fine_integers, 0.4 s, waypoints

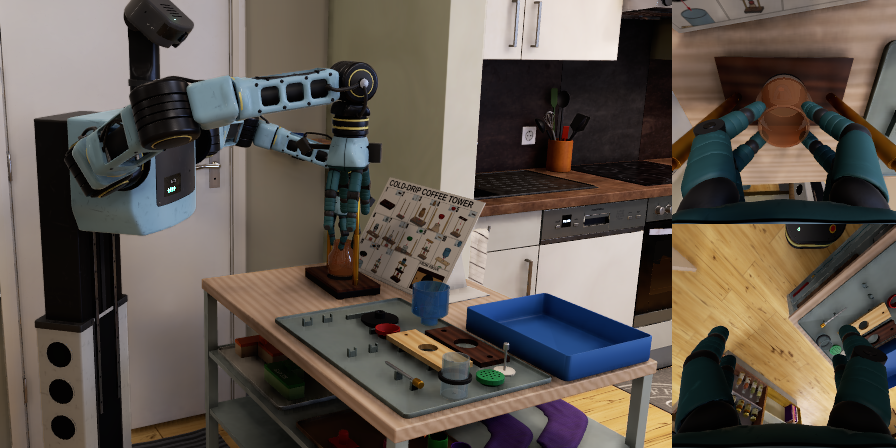R 525 -230 1214, 0 0 -100, 0 100 0, 112, tips 19 -66 131, 19 66 131, -19 66 131, -19 -66 131. L 356 581 947, -1 -1 -100, 60 -80 0, 35, tips 19 25 130, 19 -26 131, -19 -26 131, -19 26 131. Base. Camera 775 -1520 1509, -20 95 -23, 98 21 3
52457,-23045,121368,0,-31398,27,11170,1857,-6586,13115,1857,6570,13121,-1857,6570,13121,-1857,-6570,13121,35613,58115,94698,29713,9912,-233,3492,1921,2479,13036,1857,-2634,13081,-1857,-2559,13092,-1857,2584,13095,0,0,0

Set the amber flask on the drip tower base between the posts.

52437,-23064,121370,0,-31399,27,11170,1857,-6583,13116,1857,6567,13122,-1857,6567,13122,-1857,-6567,13122,35584,58073,93112,29716,9919,-197,1998,1896,1362,12750,1957,-634,12481,-1757,-659,12492,-1757,584,12495,4,4,1
